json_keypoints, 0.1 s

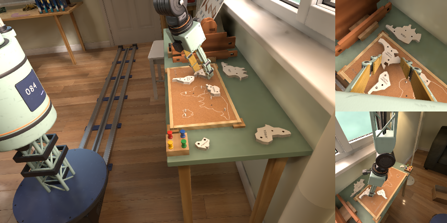R 794 168 49, 35 24 -90, 56 -83 0, 74. Camera 660 -680 504, -4 78 -62, 99 -3 -10
{"arm": {"points": [751.6, 139.1, 157.2, 767.7, 206.8, 48.8, 820.0, 129.0, 48.5]}}

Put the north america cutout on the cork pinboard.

{"arm": {"points": [751.8, 139.4, 155.4, 763.7, 212.9, 47.0, 824.0, 123.3, 46.6]}}
